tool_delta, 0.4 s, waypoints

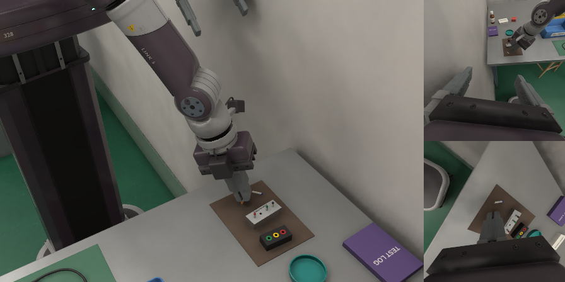R 37 620 579, 32 95 -6, 92 -32 -20, 3. L 3 412 859, 42 62 -66, -90 22 -37, 94. Camera 1470, -2 65 76, 100 3 0

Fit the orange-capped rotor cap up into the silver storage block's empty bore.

R498501503492482484497 L500500500500500500500
